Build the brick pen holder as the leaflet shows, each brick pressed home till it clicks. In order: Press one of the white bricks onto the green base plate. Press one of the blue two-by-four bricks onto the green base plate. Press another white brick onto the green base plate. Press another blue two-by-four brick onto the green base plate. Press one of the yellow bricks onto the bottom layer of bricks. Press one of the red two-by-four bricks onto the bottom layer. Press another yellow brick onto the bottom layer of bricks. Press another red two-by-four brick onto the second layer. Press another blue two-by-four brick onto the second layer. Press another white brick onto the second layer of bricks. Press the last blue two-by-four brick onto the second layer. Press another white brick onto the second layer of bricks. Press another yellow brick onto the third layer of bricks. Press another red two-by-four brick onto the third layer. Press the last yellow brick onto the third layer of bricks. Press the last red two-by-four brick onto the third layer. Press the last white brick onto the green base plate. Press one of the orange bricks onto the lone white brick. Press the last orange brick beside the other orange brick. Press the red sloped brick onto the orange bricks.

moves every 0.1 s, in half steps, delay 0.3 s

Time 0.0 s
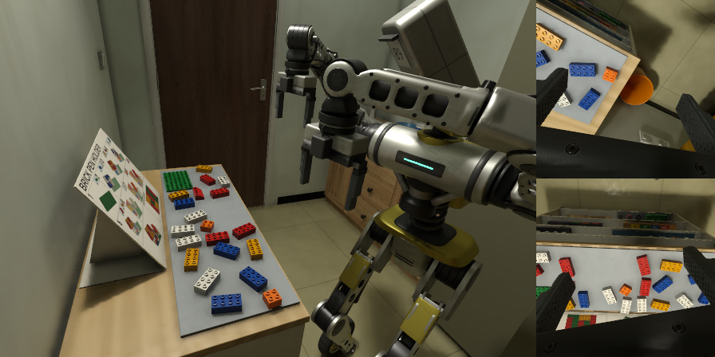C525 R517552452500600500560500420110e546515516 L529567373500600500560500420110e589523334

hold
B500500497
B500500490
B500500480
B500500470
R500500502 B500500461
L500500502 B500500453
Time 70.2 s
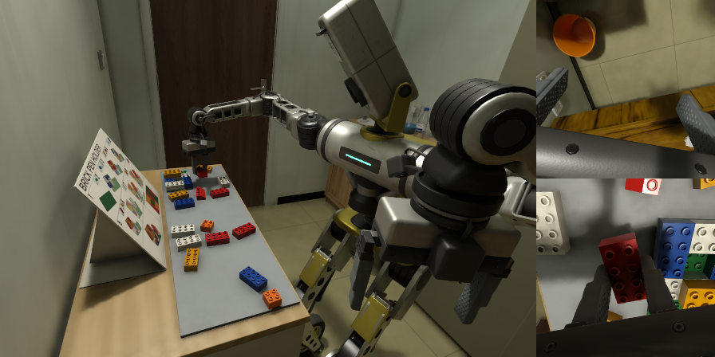C525 R438620500500600500421500439030e501556530 L541567306500600500600500490110e609535304

R432492465502518502500
R447504471500516502500
R462512480500512502500
R481514490
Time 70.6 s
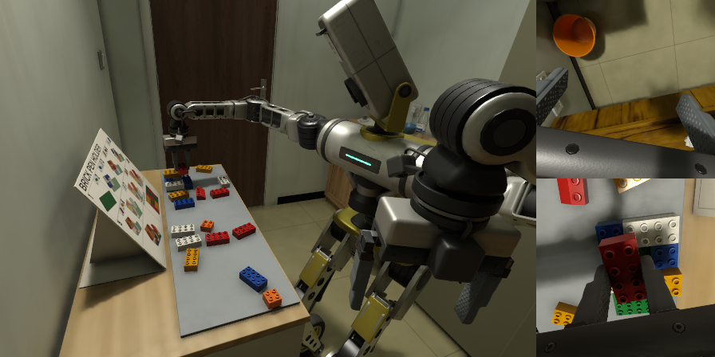C525 R423614492501600499413500451030e487561520 L541567306500600500600500490110e609535304

R494512497
R500508502
hold
hold
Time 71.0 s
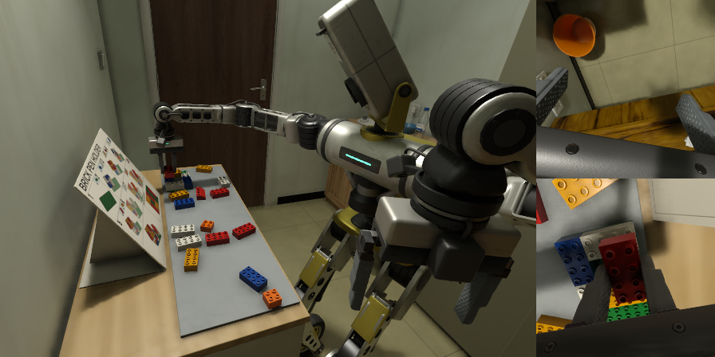C525 R413615486500600500408500461030e480564513 L541567306500600500600500490110e609535304

hold
R500512500
R500524500
R500526500
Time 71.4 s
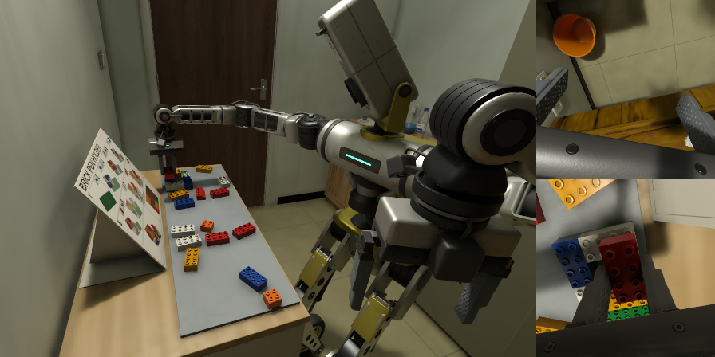C525 R412616486500600500408500461030e480564513 L541567306500600500600500490110e609535304

R500520500
R500512502
R500510502
R500514500
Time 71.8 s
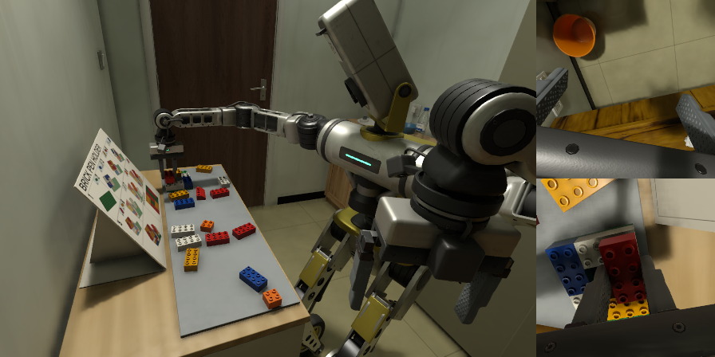C525 R412621486500600500408500461030e480565513 L541567306500600500600500490110e609535304

R500518500
R500526500
R500532500500500498500
R500518500
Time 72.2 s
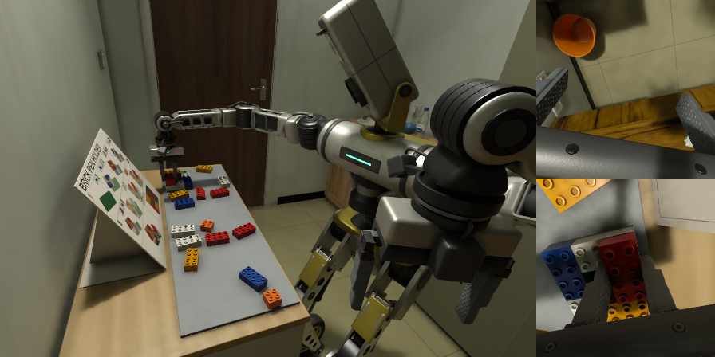C525 R412622487499600500408499461030e480565513 L541567306500600500600500490110e609535304

R500506500
R500504500
R500502500
hold
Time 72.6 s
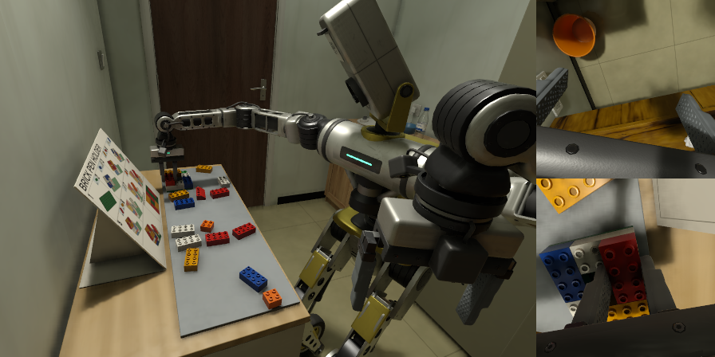C525 R412623487499600500408499461030e480565513 L542568306500600500600500490110e610535304

hold
R500502500500500500510
hold
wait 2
R500492500500500500503
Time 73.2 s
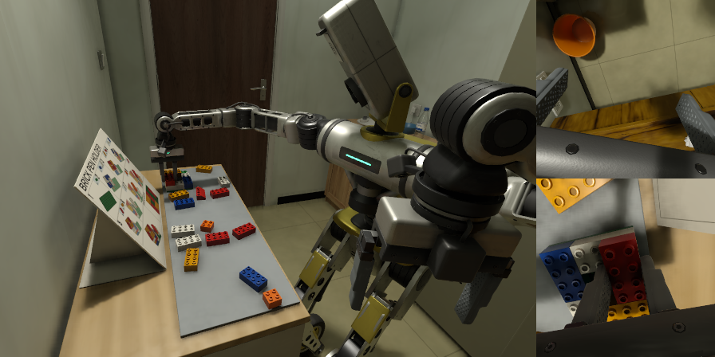C525 R412623487499600500408499461032e480565513 L541567306500600500600500490110e609535304

R500478500
R503464490
R511460473500502500500
R523468449500504500500
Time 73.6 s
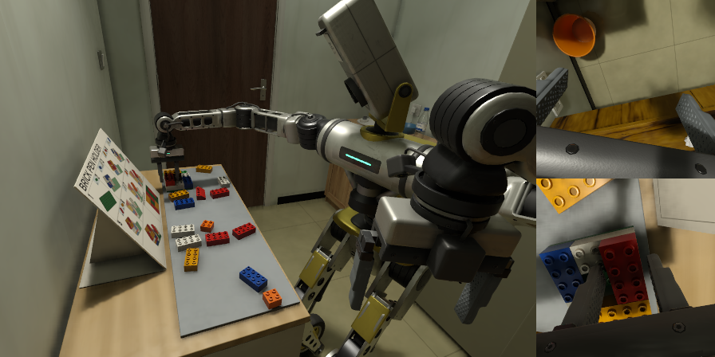C525 R412623487500600500408500461043e480565513 L541567306500600500600500490110e609535304

R533480428500506500500
R539492413500506498500
R541498409500506498500e486498485
R543500411500506500500
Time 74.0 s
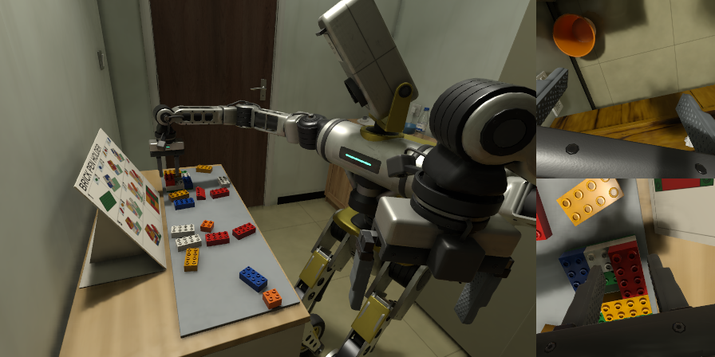C525 R415615480499600500407499462043e480564513 L541567306500600500600500490110e609535304

R541500411500508500500
R541502411500508498500
R541504411498506498500
R541504411498506500500
